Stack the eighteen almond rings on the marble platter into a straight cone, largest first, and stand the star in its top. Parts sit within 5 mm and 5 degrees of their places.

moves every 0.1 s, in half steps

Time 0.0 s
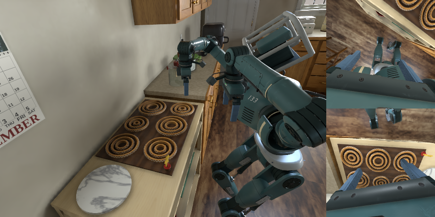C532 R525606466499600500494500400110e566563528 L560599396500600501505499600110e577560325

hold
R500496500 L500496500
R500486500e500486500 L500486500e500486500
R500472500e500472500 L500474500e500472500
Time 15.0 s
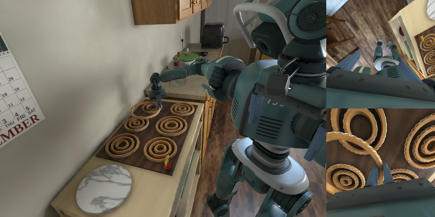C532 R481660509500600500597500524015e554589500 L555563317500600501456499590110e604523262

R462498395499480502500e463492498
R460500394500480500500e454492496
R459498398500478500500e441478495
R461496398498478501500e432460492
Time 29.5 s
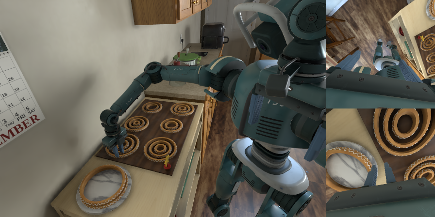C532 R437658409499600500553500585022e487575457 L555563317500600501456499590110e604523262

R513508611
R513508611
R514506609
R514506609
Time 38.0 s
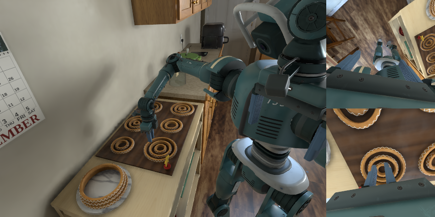C532 R476659432500600499529501596022e516576490 L555563317500600501456499590110e604523262

R571510569500488500500
R561522560501490498500e580510534
R546530545501494498500
R524532525
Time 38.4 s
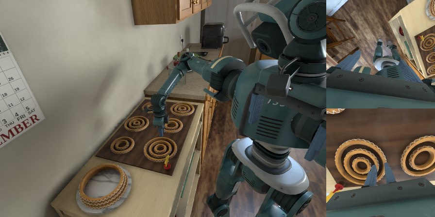C532 R489663445500600499522501598022e533578498 L555563317500600501456499590110e604523262

R510528509
R502518501
R500508500
hold
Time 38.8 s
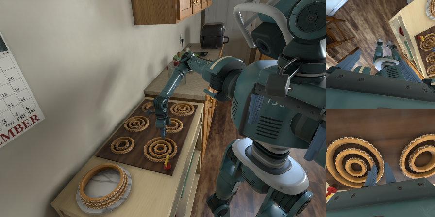C532 R490667446500600500522500598022e532577498 L555563317500600501456499590110e604523262

hold
hold
R498510501
R497520505
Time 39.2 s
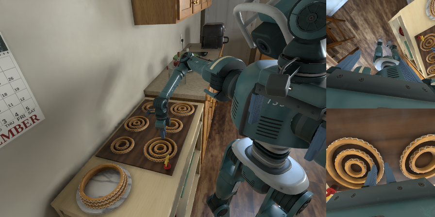C532 R490669446500600500522500598022e532577497 L555563317500600501456499590110e604523262

R499522504502498501500
R499520502e483494495
R500522500e483494495
R500522500e483498493
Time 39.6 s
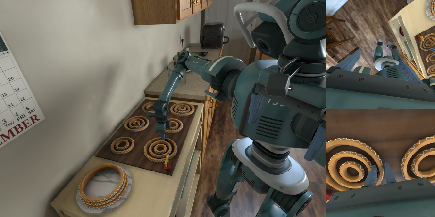C532 R490674447500600500521500598022e528576496 L555563317500600501456499590110e604523262

R500514500e490500497
R500506500e496498499
hold
hold
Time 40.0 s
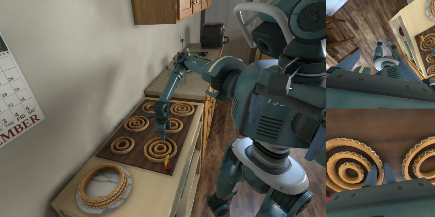C532 R490674447500600500521500598021e527576496 L555563317500600501456499590110e604523262

R500506500500500500488
hold
hold
hold
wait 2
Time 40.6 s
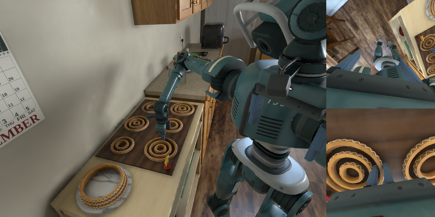C532 R489674446499600500521500598015e527576496 L555563317500600501456499590110e604523262

R501490502
R499468502
R488438497500502500500
R475420491
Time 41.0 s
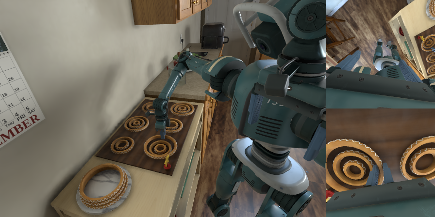C532 R489668447499600500522500598015e531576497 L555563317500600501456499590110e604523262

R443434481498504499500
R413458470500508500500
R401470461500510500500
R403472453500512500500
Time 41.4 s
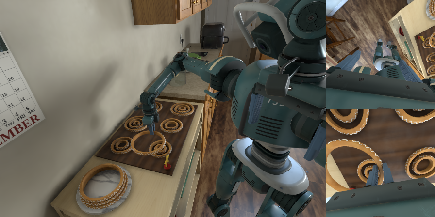C532 R473656441500600500527500596015e521576492 L555563317500600501456499590110e604523262

R409472446500514500500
R413474439499516502500
R417482430499516502500e423492434
R424488421499516502500e425490426
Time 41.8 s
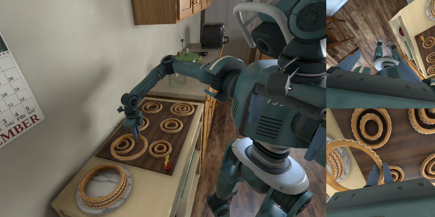C532 R454651428500600500538500593015e503575480 L555563317500600501456499590110e604523262

R432492415499516502500
R439492411500516500500
R447492405500514500500
R454494403499512502500
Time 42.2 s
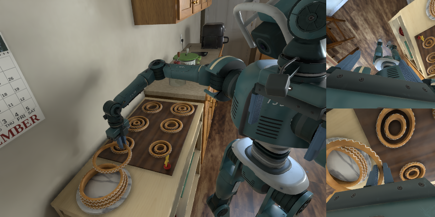C532 R440649408501600500548499588015e489575461 L555563317500600501456499590110e604523262

R463496407499510502500
R473500416499508502500
R484510444
R493518473
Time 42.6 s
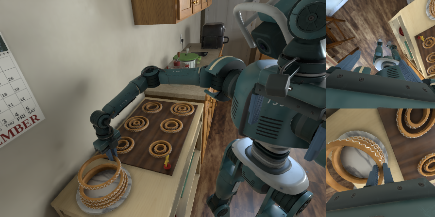C532 R434650391500600501553499585015e483576444 L555563317500600501456499590110e604523262

R498516493
hold
R500502500
hold
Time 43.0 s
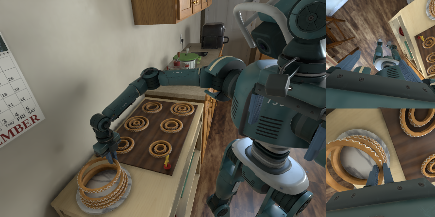C532 R433652390500600500553500585015e483577443 L555563317500600501456499590110e604523262

R500500500498502499500
hold
R500498500500500500500
hold
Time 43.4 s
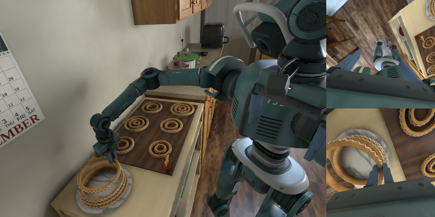C532 R433652390500600500554500584015e483578443 L555563317500600501456499590110e604523262

R500500500
R500510500
R498518499
R498526499
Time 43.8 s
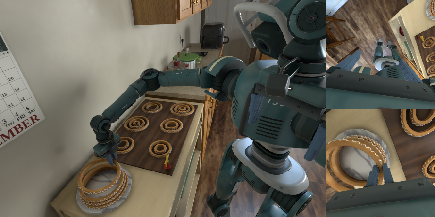C532 R433655390500600500554500584015e483578443 L555563317500600501456499590110e604523262

R500530500
R502528501
R500520500
R500514500
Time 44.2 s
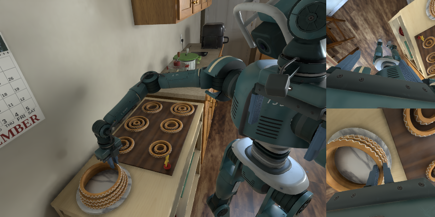C532 R433660390500600500554500584015e482581442 L555563317500600501456499590110e604523262

R500508500500500500510
R500504500500500500507
hold
hold
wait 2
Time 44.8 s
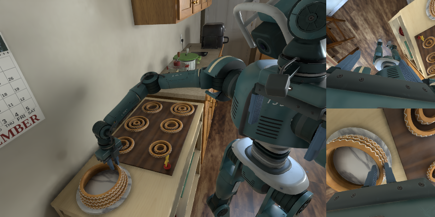C532 R433661390500600500553500585022e482582441 L555563317500600501456499590110e604523262

R500484500
R501466502
R513450520
R526450542500498500500e513464557
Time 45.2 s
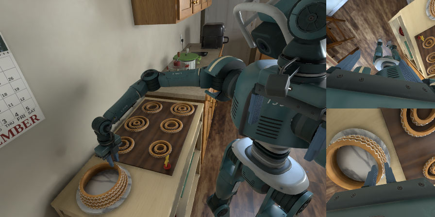C532 R434655392500600500553500585022e483579445 L555563317500600501456499590110e604523262

R540468567
R552492584500496500500
R557506594500494500500
R557508594501494498500
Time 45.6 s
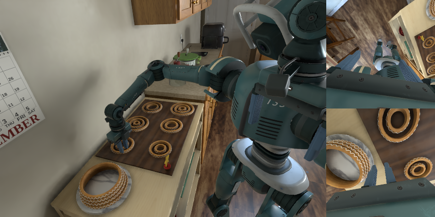C532 R445651409499600500551500586022e491575464 L555563317500600501456499590110e604524262

R556506592501494498500
R556506592500494500500
R556508592500494500500
R558508592501494498500
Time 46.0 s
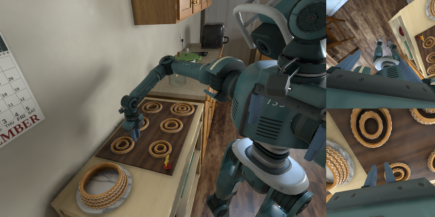C532 R457653429499600500547501588022e506575482 L555563317500600501456499590110e604524262

R556506592501494498500
R556506594500494500500
R556506592500494500500
R556506592501492498500
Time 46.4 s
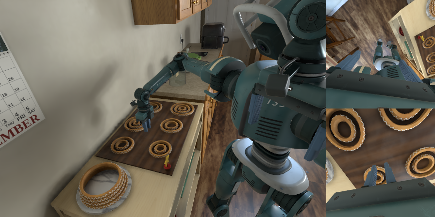C532 R469654449499600500543501590022e525576495 L555563317500600501456499590110e604524262

R556506592501492498500
R556506592500492500500e598500528
R557506594500492500500e598500522
R556506592500492500500e591498514
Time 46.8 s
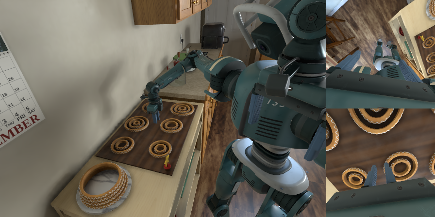C532 R482655469499600500537501593022e546576501 L555563317500600501456499590110e604524262

R556508592501494498500e585496508
R556508592500494500500e580496503
R556506594500492500500e573492499
R556504594500492500500e566494495
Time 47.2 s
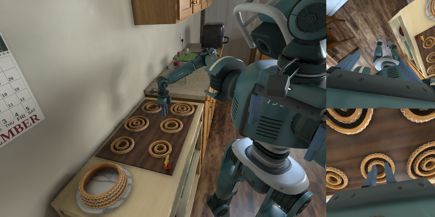C532 R494657489499600499532501595022e564575502 L555563317500600501456499590110e604523262

R556506592500494500500e560496493
R556508592502494501500e553496494
R556506592502494501500e546498492
R556506592500494500500e536502491
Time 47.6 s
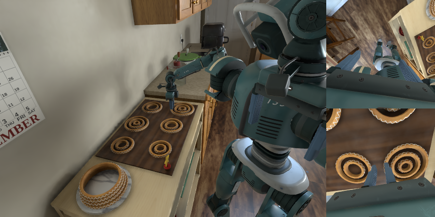C532 R506658509499600500528500596022e576574500 L555563317500600501456499590110e604523262

R556506592500494500500e531504492
R556506594500494500500e525504492
R556506594501494498500e521510493
R555508589502494499500
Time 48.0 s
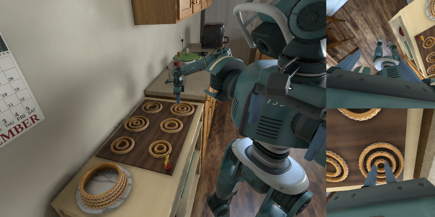C532 R519660529500600499524501597022e581576498 L555563317500600501456499590110e604524262

R547518579502496501500
R539526564
R523530537500498500500
R508528515
